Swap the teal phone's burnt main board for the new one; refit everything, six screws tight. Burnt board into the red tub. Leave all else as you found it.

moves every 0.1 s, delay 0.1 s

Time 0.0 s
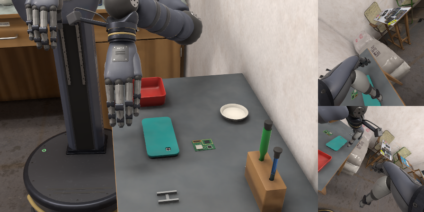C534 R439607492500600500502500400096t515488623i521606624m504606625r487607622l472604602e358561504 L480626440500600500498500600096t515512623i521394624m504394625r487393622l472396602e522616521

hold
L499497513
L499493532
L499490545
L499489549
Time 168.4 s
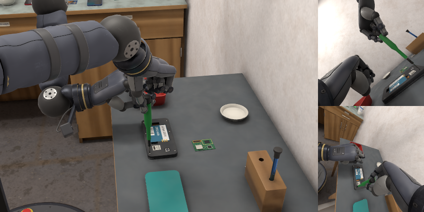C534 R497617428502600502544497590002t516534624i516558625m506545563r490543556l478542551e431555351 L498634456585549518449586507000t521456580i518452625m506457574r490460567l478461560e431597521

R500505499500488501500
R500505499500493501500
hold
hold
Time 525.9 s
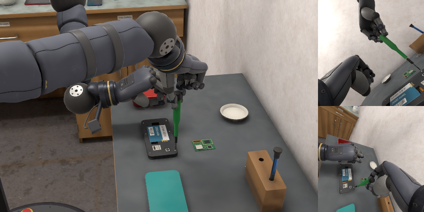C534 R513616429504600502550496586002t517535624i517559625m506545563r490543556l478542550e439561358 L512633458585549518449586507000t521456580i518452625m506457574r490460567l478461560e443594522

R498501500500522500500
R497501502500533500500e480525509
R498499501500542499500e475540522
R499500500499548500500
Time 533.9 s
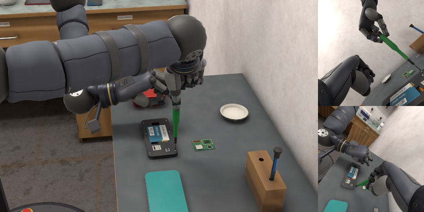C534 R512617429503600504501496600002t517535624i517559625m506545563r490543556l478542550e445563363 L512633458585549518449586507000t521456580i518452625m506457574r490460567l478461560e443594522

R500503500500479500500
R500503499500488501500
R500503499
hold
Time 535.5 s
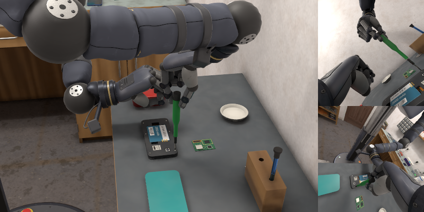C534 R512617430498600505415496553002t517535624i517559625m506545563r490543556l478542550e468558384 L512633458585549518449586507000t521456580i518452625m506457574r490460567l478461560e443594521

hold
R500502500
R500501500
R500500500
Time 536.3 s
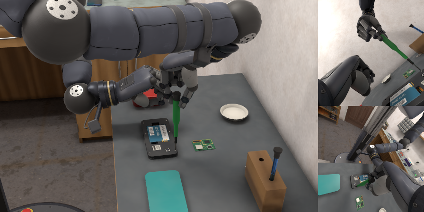C534 R512617430498600505415496553002t517535624i517559625m506545563r490543556l478542550e468558384 L512633458585549518449586507000t521456580i518452625m506457574r490460567l478461560e443594522

hold
R500499500
hold
R500499500
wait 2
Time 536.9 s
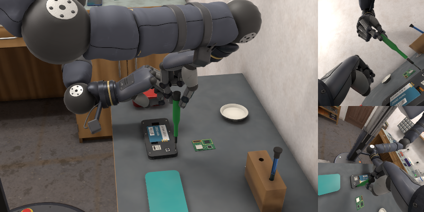C534 R512616430498600505415496553002t517535624i517559625m506545563r490543556l478542550e468557384 L512633458585549518449586507000t521456580i518452625m506457574r490460567l478461560e443594522

hold
R499501501
hold
R500501500
hold
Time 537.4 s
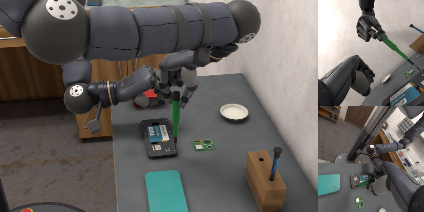C534 R512617430498600505415496553002t517535624i517559625m506545563r490543556l478542550e468558384 L512633458585549518449586507000t521456580i518452625m506457574r490460567l478461560e443594522

R500500500
hold
hold
hold
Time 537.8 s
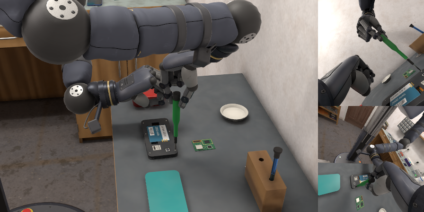C534 R512617430498600505415496553002t517535624i517559625m506545563r490543556l478542550e468558384 L512633458585549518449586507000t521456580i518452625m506457574r490460567l478461560e443594522

hold
R501499500
R502499501
R503499501
R503500501
R503500501
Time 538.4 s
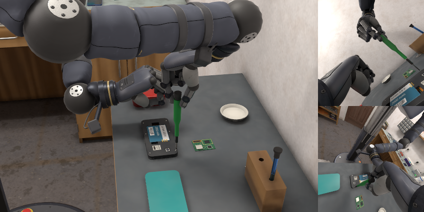C534 R513617430498600505415496553002t517535624i517559625m506545563r490543556l478542550e468557384 L512633458585549518449586507000t521456580i518452625m506457574r490460567l478461560e443594522

R503500502
R503500501
hold
hold
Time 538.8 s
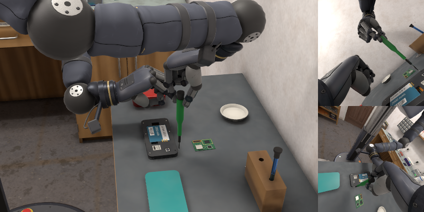C534 R514617431498600505415496553002t517535624i517559625m506545563r490543556l478542550e469557386 L512633458585549518449586507000t521456580i518452625m506457574r490460567l478461560e443594522

hold
hold
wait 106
Rt502526489
hold
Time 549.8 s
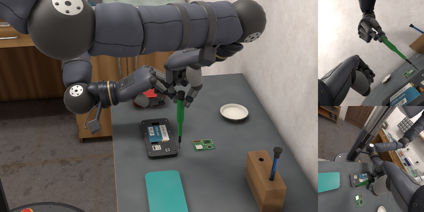C534 R514617431498600505415496553002t517535624i517559625m506545563r490543556l478542550e470557386 L512633458585549518449586507000t521456580i518452625m506457574r490460567l478461560e443594522

hold
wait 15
R500498501
R500497501
R500496500
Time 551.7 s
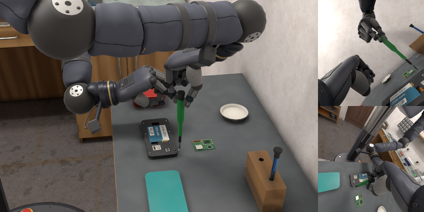C534 R514616431498600505415496553002t516535624i517559625m506545563r490543556l478542550e470557386 L512633458585549518449586507000t521456580i518452625m506457574r490460567l478461560e443594522

R499496499
R497497499
R495499499
R494500498
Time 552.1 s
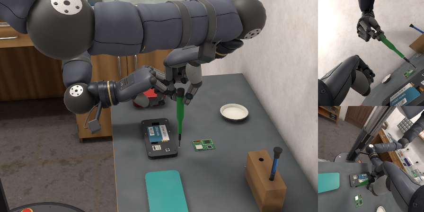C534 R514615430498600504415496553002t516535624i517559625m506545563r490543556l478542550e469557385 L512633458585549518449586507000t521456580i518452625m506457574r490460567l478461560e443594522

R494501498
R496501499
R498501500
hold
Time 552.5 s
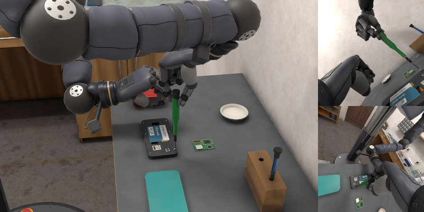C534 R512615430498600505415496553002t516535624i517559625m506545563r490543556l478542550e468558383 L512633458585549518449586507000t521456580i518452625m506457574r490460567l478461560e443594522

hold
hold
R501499500
R503500500
hold
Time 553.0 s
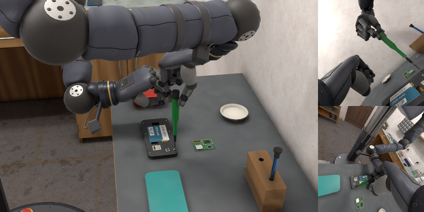C534 R512615430498600505415496553002t516535624i517559625m506545563r490543556l478542550e468557383 L512633458585549518449586507000t521456580i518452625m506457574r490460567l478461560e443594522

R501501501
hold
hold
R500500500
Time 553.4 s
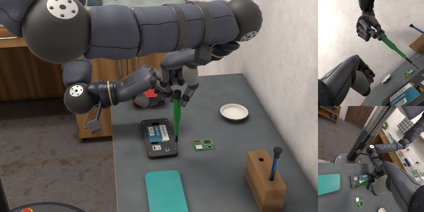C534 R513616430498600505415496553002t516535624i517559625m506545563r490543556l478542550e468557384 L512633458585549518449586507000t521456580i518452625m506457574r490460567l478461560e443594522

hold
hold
R500500500
R500501500
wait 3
R500500500
R500501500
hold
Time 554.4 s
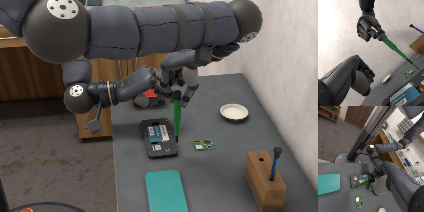C534 R513616430498600505415496553002t516535624i517559625m506545563r490543556l478542550e468558384 L512633458585549518449586507000t521456580i518452625m506457574r490460567l478461560e443594522

hold
R499500500
hold
hold
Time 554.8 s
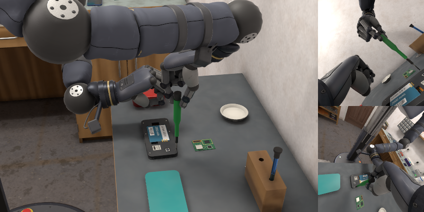C534 R512617430498600505415496553002t516535624i517559625m506545563r490543556l478542550e468558384 L512633458585549518449586507000t521456580i518452625m506457574r490460567l478461560e443594522

hold
hold
hold
R500499500t504527489
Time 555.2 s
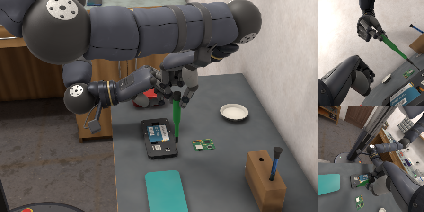C534 R512617430498600505415496553002t516535624i517559625m506545563r490543556l478542550e468558384 L512633458585549518449586507000t521456580i518452625m506457574r490460567l478461560e443594522

R499499500
hold
hold
hold
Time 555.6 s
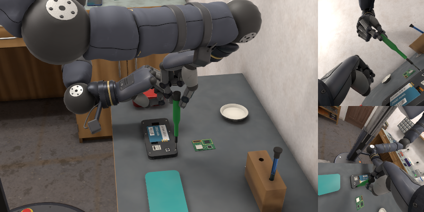C534 R512616430498600505415496553002t517535624i517559625m506545563r490543556l478542550e468558384 L512633458585549518449586507000t521456580i518452625m506457574r490460567l478461560e443594522

hold
hold
hold
hold
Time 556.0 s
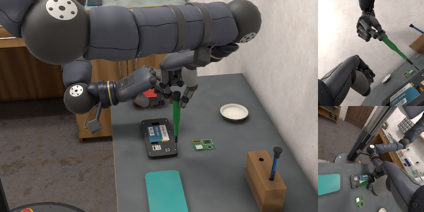C534 R512616430498600505415496553002t517535624i517559625m506545563r490543556l478542550e468558384 L512633458585549518449586507000t521456580i518452625m506457574r490460567l478461560e443594522

hold
hold
R499499500
hold
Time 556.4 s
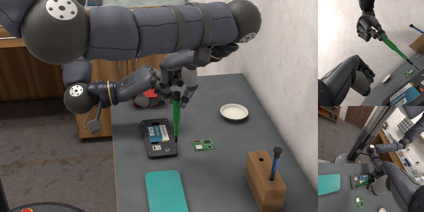C534 R512616430498600505415496553002t517535624i517559625m506545563r490543556l478542550e468558384 L512633458585549518449586507000t521456580i518452625m506457574r490460567l478461560e443594522

R499499499
hold
hold
hold
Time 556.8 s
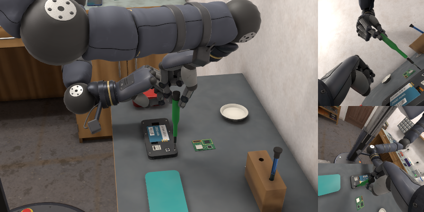C534 R512616430498600505415496553002t517535624i517559625m506545563r490543556l478542550e468558383 L512633458585549518449586507000t521456580i518452625m506457574r490460567l478461560e443594522

hold
hold
R500499499
hold
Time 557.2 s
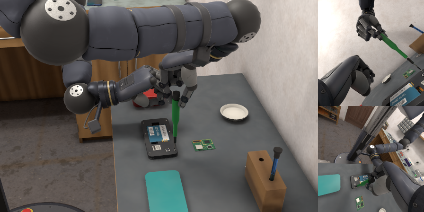C534 R512616430498600505415496553002t517535624i517559625m506545563r490543556l478542550e468558383 L512633458585549518449586507000t521456580i518452625m506457574r490460567l478461560e443594522

hold
hold
R500500501
hold
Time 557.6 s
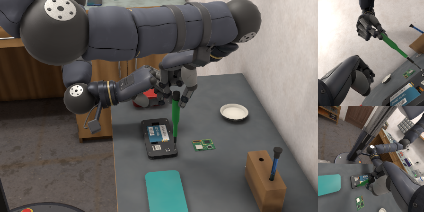C534 R512616429498600505415496553002t517535624i517559625m506545563r490543556l478542550e468558383 L512633458585549518449586507000t521456580i518452625m506457574r490460567l478461560e443594522

R500500501
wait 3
R501500501
hold
hold
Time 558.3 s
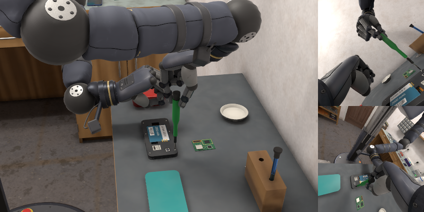C534 R512616430498600505415496553002t517535624i517559625m506545563r490543556l478542550e468558384 L512633458585549518449586507000t521456580i518452625m506457574r490460567l478461560e443594522

hold
hold
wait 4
R499501500
hold
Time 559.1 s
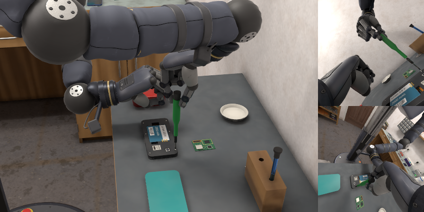C534 R512616430498600505415496553002t517535624i517559625m506545563r490543556l478542550e468558384 L512633458585549518449586507000t521456580i518452625m506457574r490460567l478461560e443594522

R500501500
hold
R500500501
hold
